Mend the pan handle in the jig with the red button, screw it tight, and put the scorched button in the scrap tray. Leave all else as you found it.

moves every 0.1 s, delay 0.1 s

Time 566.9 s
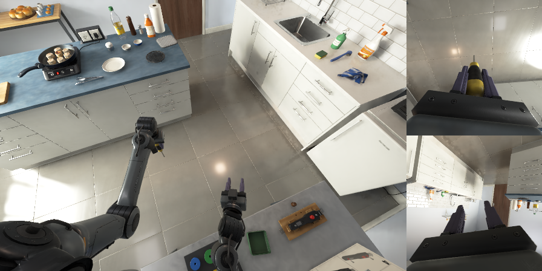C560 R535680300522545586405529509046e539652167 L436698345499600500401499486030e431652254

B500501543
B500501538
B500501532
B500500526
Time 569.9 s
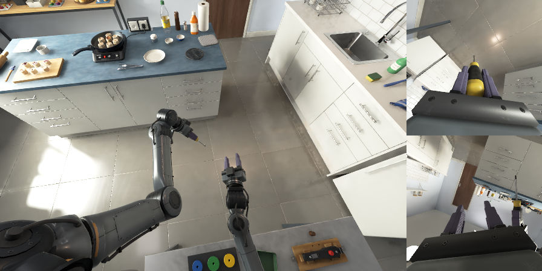C560 R534679330501525597417554487046e552650191 L491685358552586503438535570030e471634271

R498501531504490492500 L548489509507524487500
R497500528504491493500 L547488510507523487500
R498501523504492494500 L545489509506522487500
R499502519503494495500 L539491507506519488500
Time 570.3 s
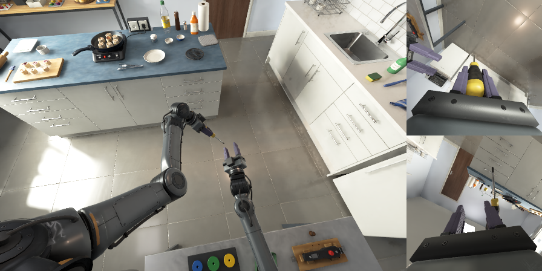C560 R534686339491519598426564480046e556653201 L514687359567574489475536590030e471631283

R499501515502495497500 L530493506505515491500
R498501509501496498500 L519496504503510494500
R500501505 L510498502501505497500
R500500502500499499500 L503500500500502499500
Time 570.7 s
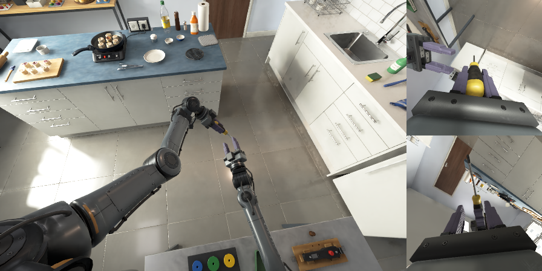C560 R534686345485517597430568477046e557650206 L526684361572566478500532595030e467625292

hold
hold
L500500500
hold
hold
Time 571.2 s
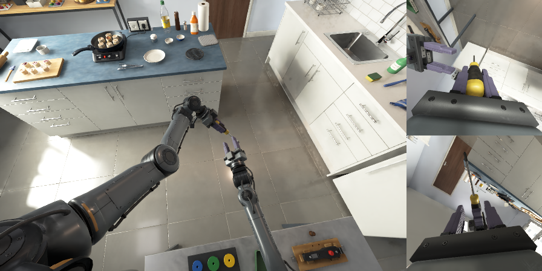C560 R534686345484517597431568477046e557650206 L526684361572566478500532595030e466625292

hold
R498501506
R496502513500501501500
R495501519
R495503521
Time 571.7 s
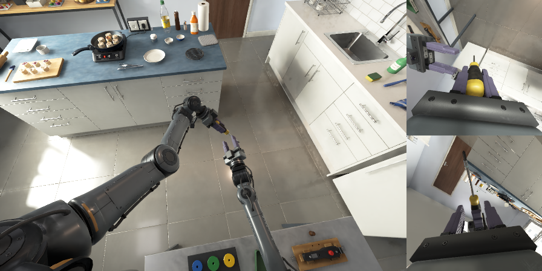C560 R533687349485517597430568478046e554649212 L526684361572566478500532595030e466625292

R496503522
R496503520
R497503517
R498503513
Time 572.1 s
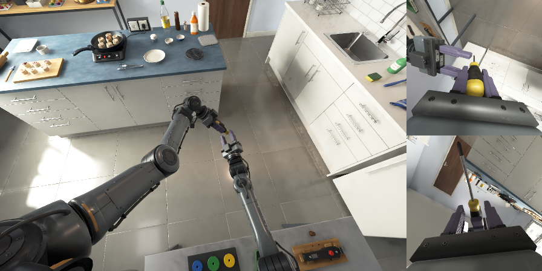C560 R531688358485516598430568478046e550643223 L526684361572566478500532595030e466625292

R500501508
hold
L500500500
R499500499500500500460
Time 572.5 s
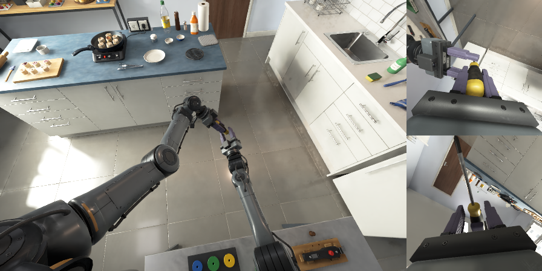C560 R531689361485517597430568478046e549642225 L526684361572566478500532595030e466625292

R499500500500500500460
R500501500500500500460
R500500500500500500460
R500500500500500500471
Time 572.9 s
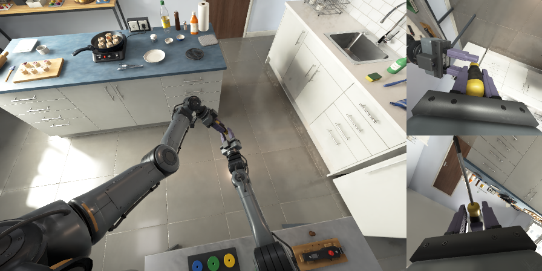C560 R531689361485517597430568478027e548642225 L526684361572566478500532595030e466625293

R500500500
hold
hold
hold
hold
L500500500500500500522
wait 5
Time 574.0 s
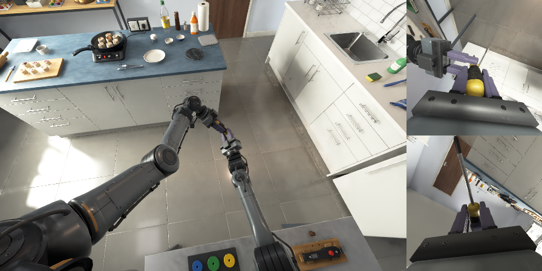C560 R531689361485517597430568478027e548642225 L526684361572566478500532595052e466625293

hold
hold
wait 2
L493493503
L484485505
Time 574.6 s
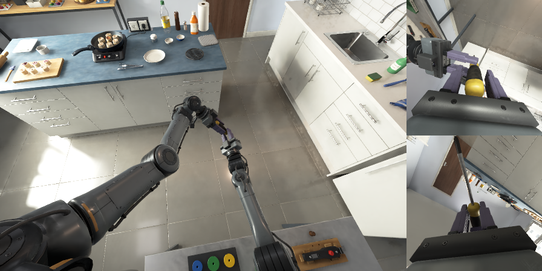C560 R531689361485517597430568478027e548642225 L525683361572566478500532595052e466625293

L474476508
L470472509
L473475509
R501500499500501500500 L481482506
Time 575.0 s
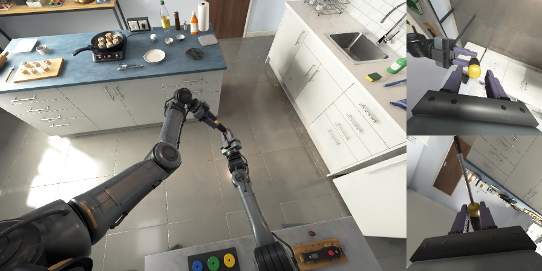C560 R531689361485517597430568478027e548642225 L514673365572566478500532595052e469622294

R505501492500503502500 L490491503
R511504483499506505500
R521507470499511508500
R528509459498516511500
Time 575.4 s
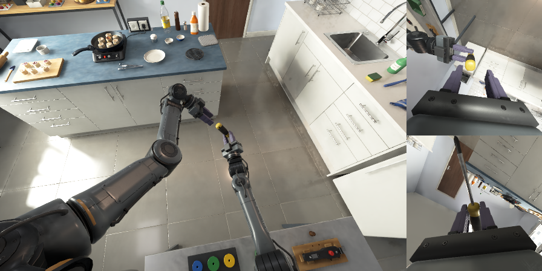C560 R536690354493517598423562484027e549647216 L511670366572566478500532595052e469621295

R533512450498520513500
R536512446498521514500
R537513444498522514500
R538513443497522515500
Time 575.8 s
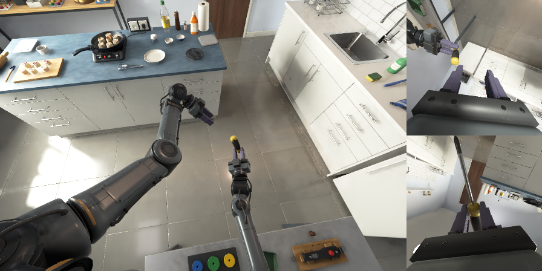C560 R550689334518523596411545507027e545650196 L510664369572566478499532595052e468615297

R537514442497522515500
R538514442498522514500
R537514442498523514500
R536514442497523515500e483498468
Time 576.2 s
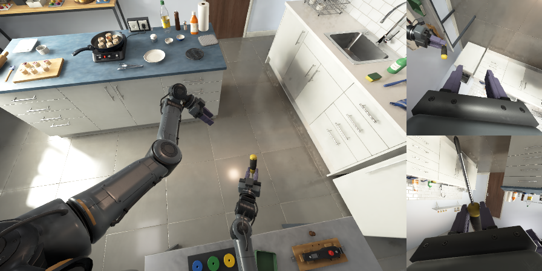C560 R567702305543534584410525536027e536658174 L511670366572566478500532595052e469621295

R535514442497522515500
R536515442497522515500
R535515442497522515500
R534515441497522515500
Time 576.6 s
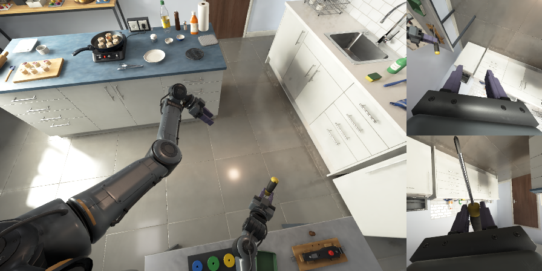C560 R584709275559551562425506566027e530656161 L511670366572566478500532595052e469621295

R534515441497522514500
R534515441497522514500
R533515441497522515500
R532515440497522515500
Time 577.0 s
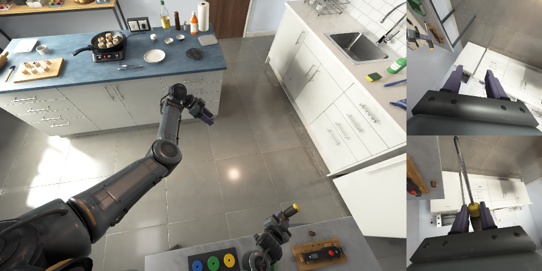C560 R599709253562568539450495587027e526647157 L510664369572566478499532595052e468615297

R532514440497521515500
R532514441497521515500
R532514440497522514500
R530514441497522514500
